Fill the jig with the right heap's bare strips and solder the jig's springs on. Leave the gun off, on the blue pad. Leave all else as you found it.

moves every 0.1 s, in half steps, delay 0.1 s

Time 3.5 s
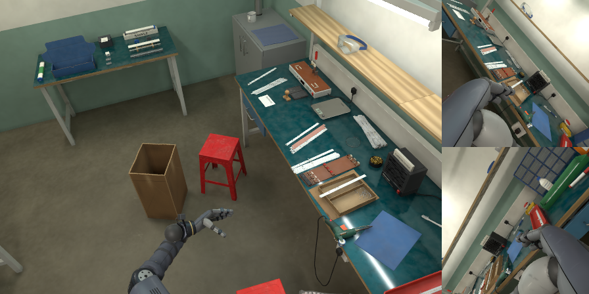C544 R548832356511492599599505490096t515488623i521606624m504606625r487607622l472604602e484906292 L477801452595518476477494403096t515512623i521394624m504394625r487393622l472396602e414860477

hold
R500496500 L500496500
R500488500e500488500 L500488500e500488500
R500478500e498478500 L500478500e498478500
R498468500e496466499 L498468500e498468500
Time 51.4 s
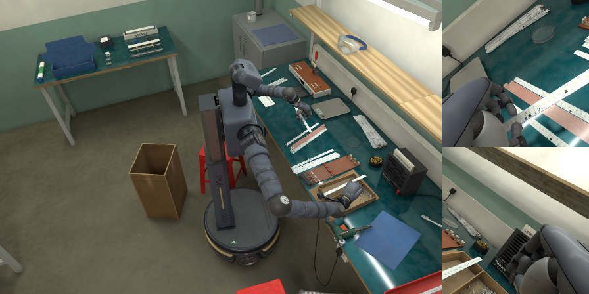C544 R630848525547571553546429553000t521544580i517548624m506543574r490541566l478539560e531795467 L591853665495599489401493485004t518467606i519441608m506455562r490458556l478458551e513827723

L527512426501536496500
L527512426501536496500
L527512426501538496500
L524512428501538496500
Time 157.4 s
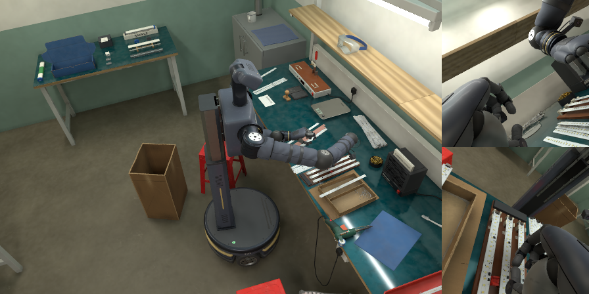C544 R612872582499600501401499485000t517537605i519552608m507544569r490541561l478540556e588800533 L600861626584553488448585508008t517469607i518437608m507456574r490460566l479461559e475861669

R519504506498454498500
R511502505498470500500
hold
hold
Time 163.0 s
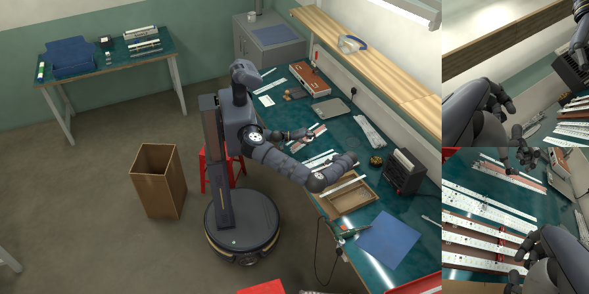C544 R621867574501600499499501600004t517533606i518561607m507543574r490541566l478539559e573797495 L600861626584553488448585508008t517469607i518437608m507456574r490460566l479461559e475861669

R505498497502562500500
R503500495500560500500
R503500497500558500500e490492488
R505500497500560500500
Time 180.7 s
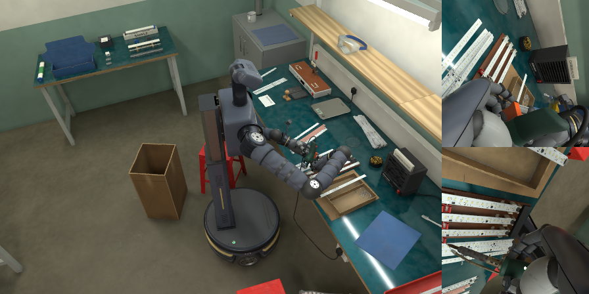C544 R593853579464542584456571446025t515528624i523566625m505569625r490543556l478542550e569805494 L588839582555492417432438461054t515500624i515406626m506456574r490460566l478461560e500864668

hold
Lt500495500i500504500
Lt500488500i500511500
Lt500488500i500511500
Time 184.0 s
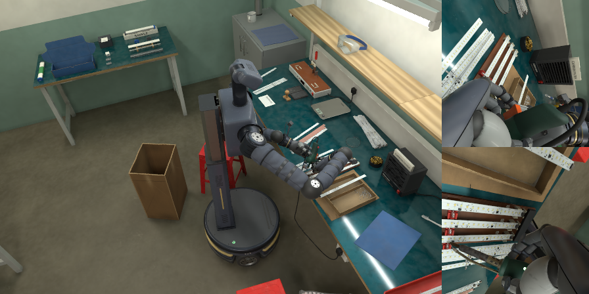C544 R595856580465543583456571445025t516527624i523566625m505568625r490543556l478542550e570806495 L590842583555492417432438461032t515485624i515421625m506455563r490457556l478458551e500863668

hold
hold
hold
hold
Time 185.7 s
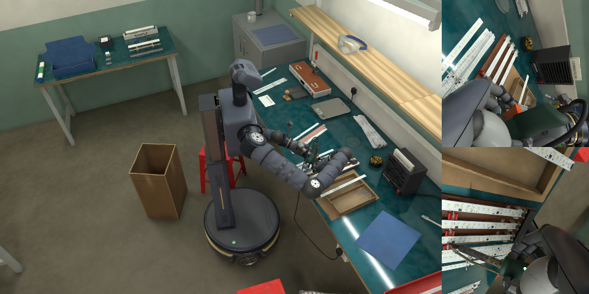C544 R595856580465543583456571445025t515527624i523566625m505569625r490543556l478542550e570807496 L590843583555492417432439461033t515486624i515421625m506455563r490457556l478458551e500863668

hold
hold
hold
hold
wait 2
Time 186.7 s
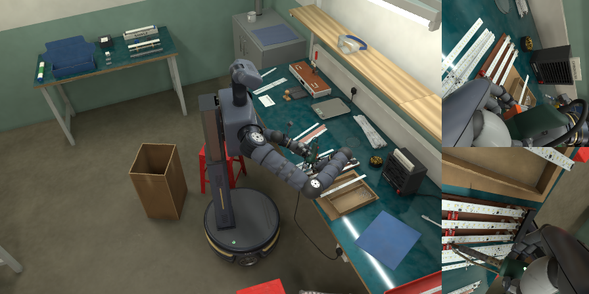C544 R595856580465543583456571445025t515527624i523566625m505569625r490543556l478542550e570807496 L590843583555492417432439461033t515486624i515421625m506455563r490457556l478458551e500863668

R501484496 L503486497
R504484491 L504486491
R509488479 L509490479e518500482
R511492470t500535485 L513494470e522500474
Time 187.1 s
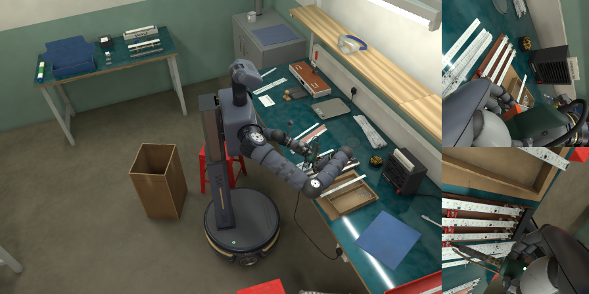C544 R595854579465543583456571445025t515527624i523566625m505569625r490543556l478542550e570805495 L590840582555492417432438461033t515486624i515421625m506455563r490457556l478458551e501864667

R513498470 L513500470e516500473
R510502475 L511504476e509500477
R503502486 L507504487e505500487
R501500496 Le503500497
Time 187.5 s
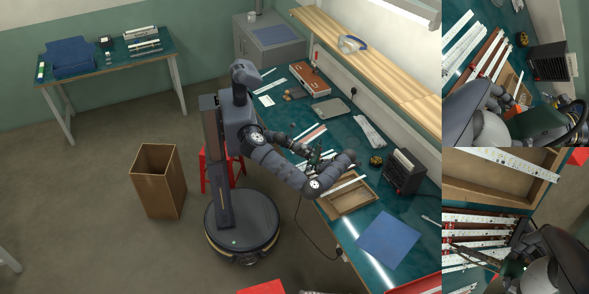C544 R598854573465542583456571445025t515527624i523566625m505569625r490543556l478542550e568804493 L593840576555492417432438461033t515486624i515421625m506455563r490457556l478458551e505864661

hold
hold
hold
R502504502 L502506502
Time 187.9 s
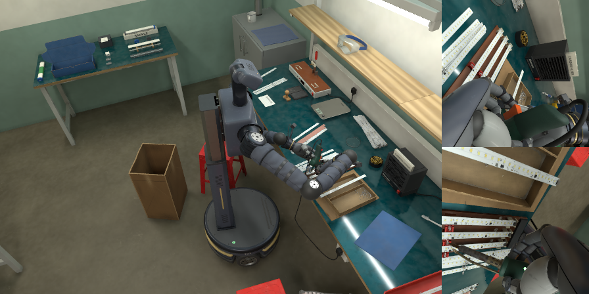C544 R598854572465543583456571445025t515527624i523566625m505568625r490543556l478542550e568804493 L593840575555492417432438461033t515486624i515421625m506455563r490457556l478458551e505864661

R503510505 L505512507
R503512505 L505514505
R502508502 L502510502
R500506500 L500506500
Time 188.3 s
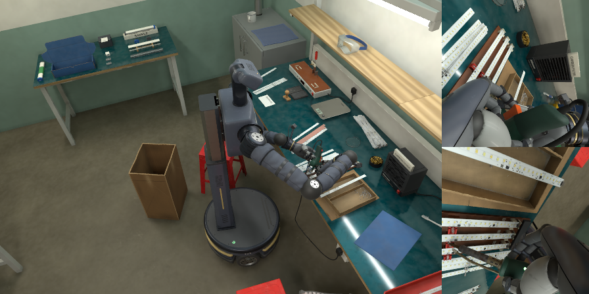C544 R599856573464543583456571445025t515527624i523566625m505569625r490543556l478542550e569805494 L594842576555492417432438461033t515486624i515421625m506455563r490457556l478458551e505864662

R498504500 L500506500
hold
hold
R496498499 L498500500
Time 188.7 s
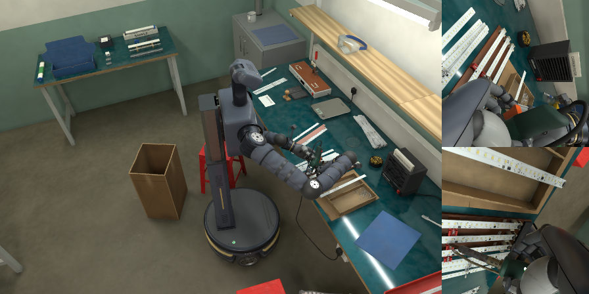C544 R599857573465543583456571445025t514527624i523566625m505569625r490543556l478542550e569806494 L594843576555492417431439461033t515486624i515421625m506455563r490457556l478458551e504864662

hold
R496498499
R496498499 L498500500
hold
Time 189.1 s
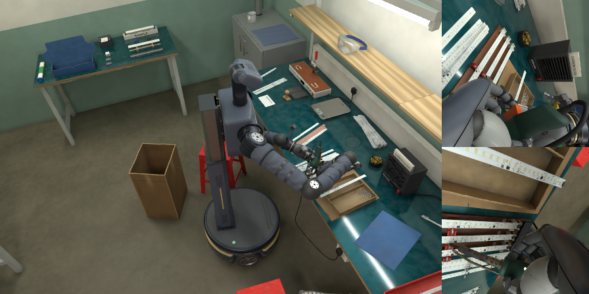C544 R599857573465543583456571445025t515527624i523566625m505569625r490543556l478542550e569806494 L593843576555492417432439461033t515486624i515421625m506455563r490457556l478458551e504864662

hold
R498498498 L500500498
hold
hold
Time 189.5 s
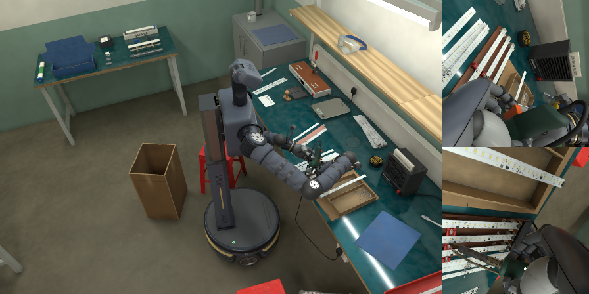C544 R598857573465543583456571445025t514527624i523566625m505569625r490543556l478542550e568806493 L593843576555492417432439461033t515486624i515421625m506455563r490457556l478458551e504864662

hold
R498496500 L500498500
R496494499 L498496500
R497492497 L498494498
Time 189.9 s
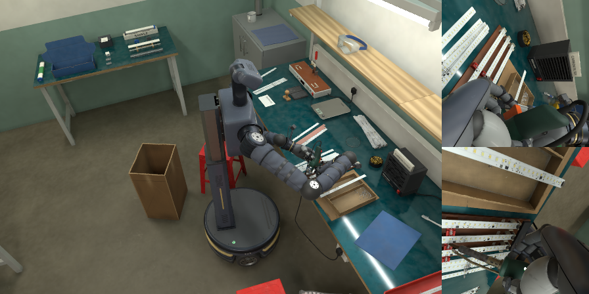C544 R598857573465543583456571445025t515527624i523566625m505569625r490543556l478542550e568806493 L593843576555492417432439461033t515486624i515421625m506455563r490457556l478458551e504864661

R495488497 L497492497
R495488497 L497490497
R495488497 L496490499
hold
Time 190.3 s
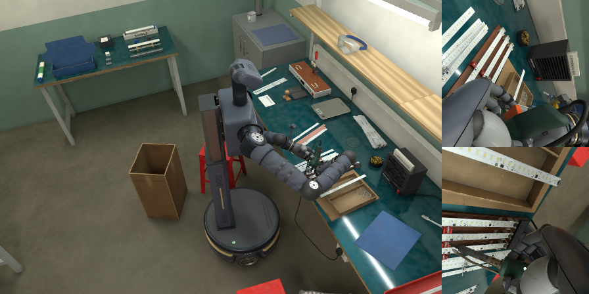C544 R598855572465543583456571445025t515527624i523566625m505568625r490543556l478542550e568805492 L592841575555492417432438461033t515486624i515421625m506455563r490457556l478458551e504864661

L498498500
hold
L500500500
hold
Lt501482498i501515498m500501502r500501502l500501501
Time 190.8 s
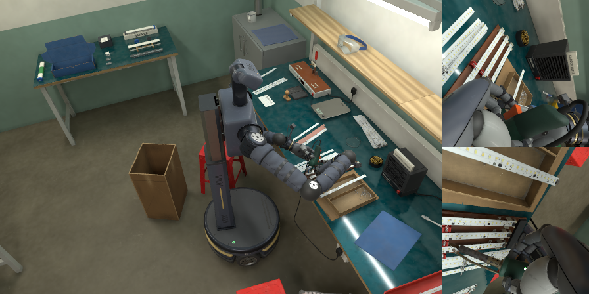C544 R597854572465543583456571445025t515527624i523566625m505569625r490543556l478542550e568805492 L592840575555492417432439461033t515486624i515421625m506455563r490457556l478458551e504864660

Lt500496500i500502500m500501507r500502506l501501503
Lt500505500i500494500m500500508r500501506l501502507
Lt501505500i500495500m500500506r500501504l501502506
Li500497500m500500505r500500502
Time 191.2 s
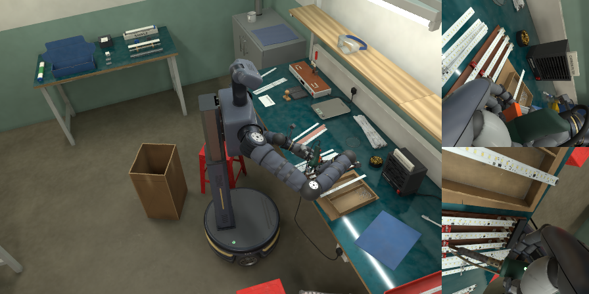C544 R597854572464543583456571445025t513527624i523566625m505569625r490543556l478542550e568805492 L592841575555492417432439461042t513492624i515415625m506456570r490458561l479460556e504864660

Lt502501500r500500502l500500502
Lt502500500i500499500r500500502l500500502
Li500501500r500500502
hold
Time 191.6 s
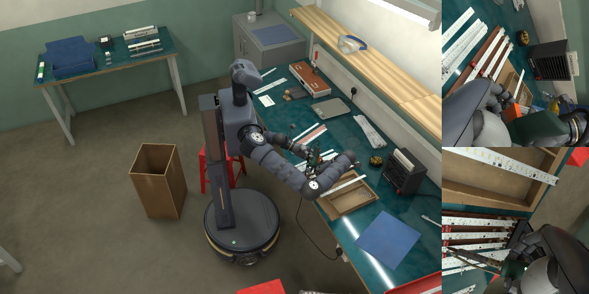C544 R597854572465543583456571445025t513527624i523565625m505569625r490543556l478542550e568805492 L592841575555492417432439461044t515494624i515413626m506456574r490459564l478461559e504864660

Lt501499500r500501501
Lr500501501
Lt501500500i500501500r500501501
Lt500501500i500509500
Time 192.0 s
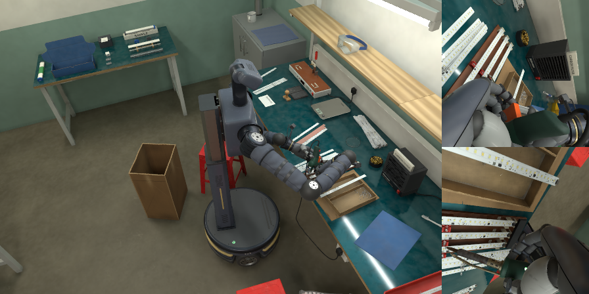C544 R597854572465543583456571445025t512527624i523565625m505569625r490543556l478542550e567805492 L592840575555492417432439461044t515494624i515414626m506456574r490460566l478461560e504864660

Li500511500
Lt500498500i500501500
Rt505536485m501479490 Lt501487500i501507499m500500498r500500499l500500498
Lt502478499i502516498m500500497r500500497l501500497
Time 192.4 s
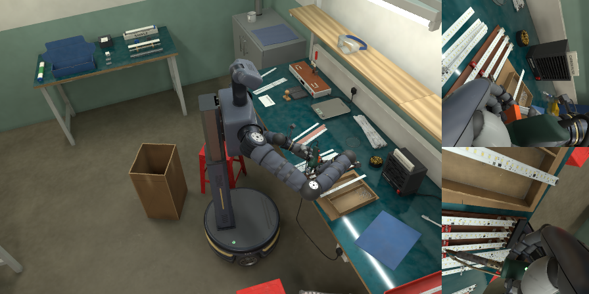C544 R597854572465543583456571445025t511527624i523565625m505569625r490543556l478542550e567805492 L592841575555492417432439461044t514496624i515418626m506456574r490460566l479461560e504864660

Lt503475498i502521497m500500497
Rt505536485m497480491 Lt503475497i502521497m500500497r500500497l501499497
Lt503475497i502521497m500500497r500500497
Lt502475496i502521496m500500497l500500498
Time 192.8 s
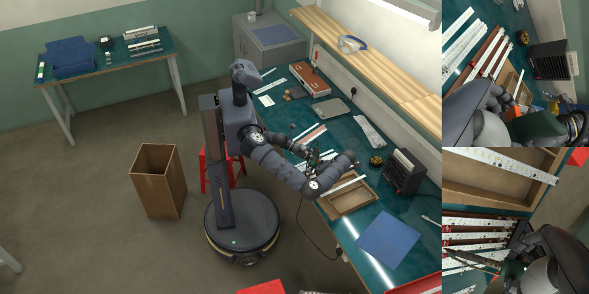C544 R597854572465543583456571445025t513527624i523565625m507568625r490543556l478542550e568805492 L592840575555492417432438461036t515490624i516422625m506456570r490460562l479460556e504864660

Li502521496m500500497r500500497l500500498
Lt501475496m500500497l500500498
hold
Rt505536485 Lt501475496i502522495m500500497r500499498l500499498
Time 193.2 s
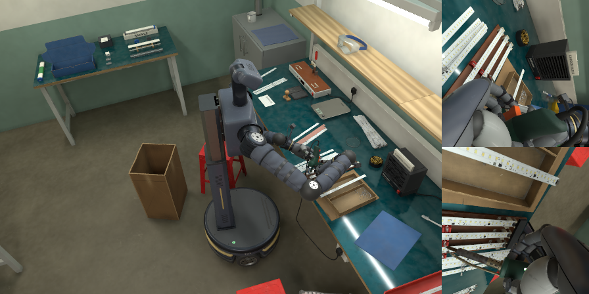C544 R597854572465543583456571445025t513527624i523565625m506568625r490543556l478542550e568805492 L592840575555492417432438461035t516489624i516423625m506456566r490460559l479460553e504864660

hold
R498502500 L500504500
R497508497 L498512498m500499499r500499499l500499499e500500502
R497508495 L499512496
hold
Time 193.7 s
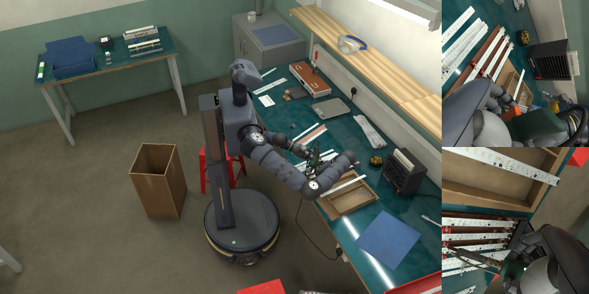C544 R597855572465543583456571445025t514527624i523565625m506568625r490543556l478542550e567805492 L592841575555492417432438461034t516489624i515423625m506456564r490459557l478459552e503864660

L500502500t500474496r499499499
R500498500
hold
hold
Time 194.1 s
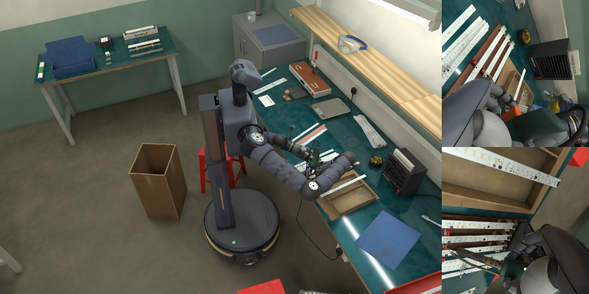C544 R597856571465543583456571445025t514527624i523565625m506568625r490543556l478542550e567805492 L592842574555492417432438461035t516489624i515423625m506455563r490458556l478458551e503864660

R502500500t506536485 L502504500
R504504501 L504506501
R502506500 L503508503
R500506500 L502508502
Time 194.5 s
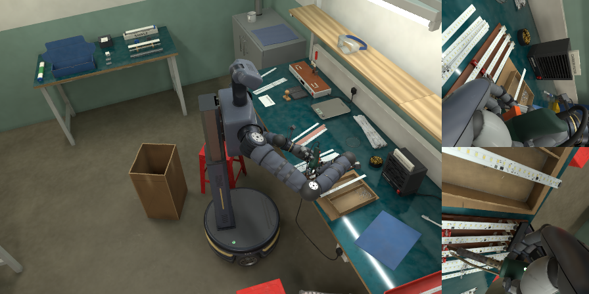C544 R597857572464543583456571445025t514527624i523565625m506568625r490543556l478542550e567805492 L592843574555492417432438461035t516489624i515423625m506455563r490458556l478458551e503864660

R500504500 L500508500
R500504500 L500506500
L500504500
R498500500
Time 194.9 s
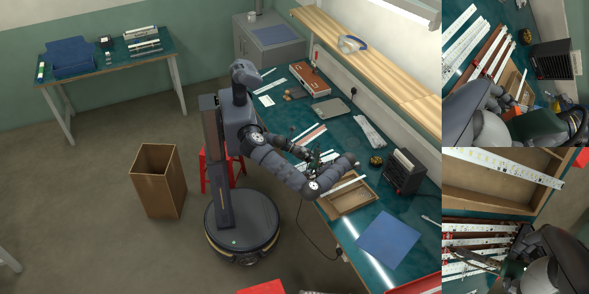C544 R598858572465543583456571445025t514527624i523565625m506568625r490543556l478542550e567806493 L593844574555492417432438461035t516489624i515423625m506455563r490458556l478458551e503864661

hold
hold
hold
hold
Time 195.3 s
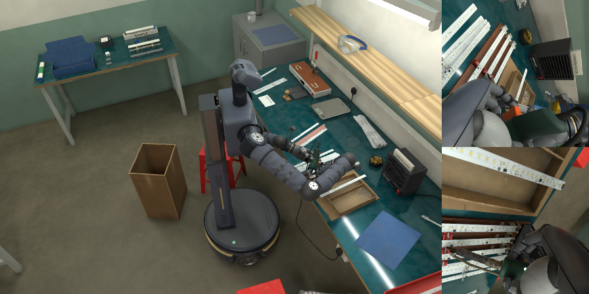C544 R598858572465543583456571445025t514527624i523565625m506568625r490543556l478542550e567806492 L593844574555492417431439461035t516489624i515423625m506455563r490458556l478458551e503864661

hold
hold
hold
hold
Rt507537484
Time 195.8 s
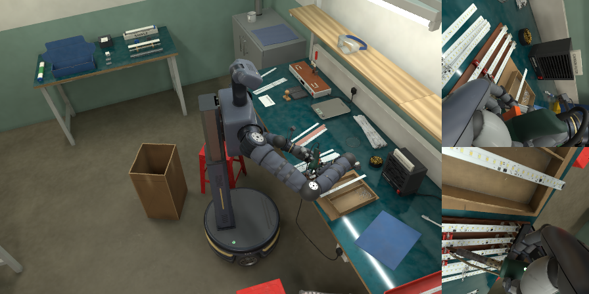C544 R598858572465543583456571445025t514527624i523565625m506568625r490543556l478542550e567806492 L592844574555492417431439461035t516489624i515423625m506455563r490458556l478458551e503864661

hold
hold
hold
hold
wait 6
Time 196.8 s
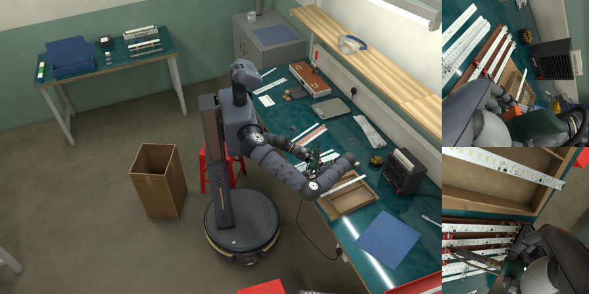C544 R598858572465543583456571445025t514527624i523565625m506568625r490543556l478542550e567806492 L593844574555492417431439461035t516489624i515423625m506455563r490458556l478458551e503864661

hold
hold
hold
hold
hold
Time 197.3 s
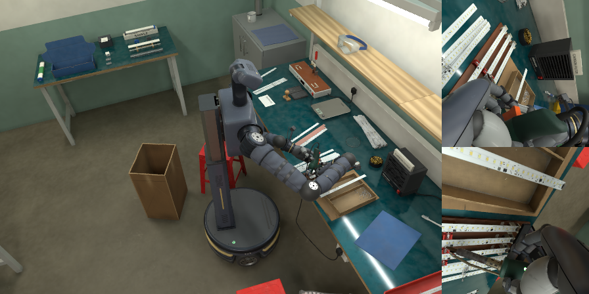C544 R598858572465543583456571445025t514527624i523565625m506568625r490543556l478542550e567806492 L593844574555492417431439461035t516489624i515423625m506455563r490458556l478458551e503864661

hold
Rt508537484
hold
R498492500 L500496502
R500488498 L500490500
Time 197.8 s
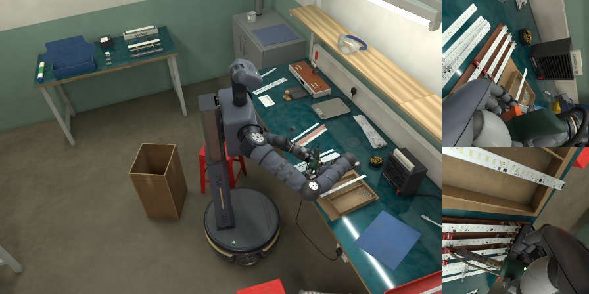C544 R598858572465543583456571445025t515527624i523565625m506568625r490543556l478542550e567806492 L593844574555492417431439461035t516489624i515423625m506455563r490458556l478458551e503864661

R501484494 L503486497
R504484491 L504486491
R509486479 L509490479e516498481
R513492470 L512494472e518498473
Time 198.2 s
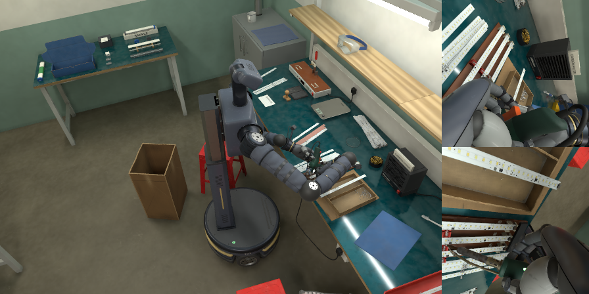C544 R598856571465543583456571445025t515527624i523565625m506568625r490543556l478542550e567805492 L593842574555492417432438461034t517488624i515423625m506455563r490458556l478458551e504864659

R513498470 L512500472e514498472
R510502475 L510504475e509498477
R505502487 L505504487
R501500496
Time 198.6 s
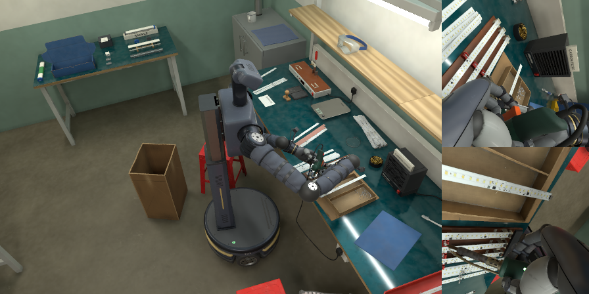C544 R601855565465543583456571445025t515527624i523565625m506568625r490543556l478542550e566804490 L596841568555492417432438461034t517488624i515423625m506455563r490458556l478458551e507863654

R500498500
hold
hold
R500502500 L498504500
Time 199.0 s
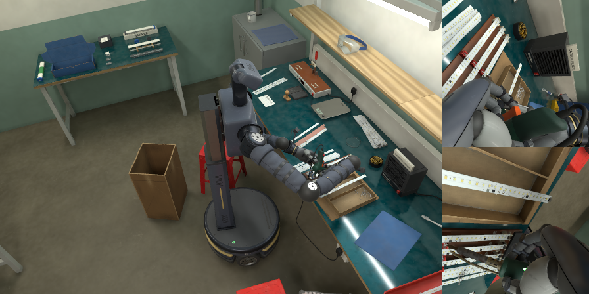C544 R601856564465543583456571445025t515527624i523565625m506568625r490543556l478542550e566804490 L596841567555492417432438461034t517488624i515423625m506455563r490458556l478458551e508863654

R498504502 L498506502
R498504502 L498508502
R498502500 L498506502
hold
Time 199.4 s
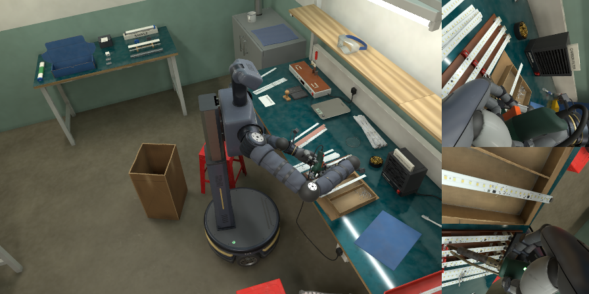C544 R600857564465543583456571445025t515527624i523565625m506568625r490543556l478542550e566804490 L596843567555492417432438461034t517488624i515423625m506455563r490458556l478458551e507863654

hold
R500498500
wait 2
R500500500 L500504500
R500502498 L500506500
R500502498
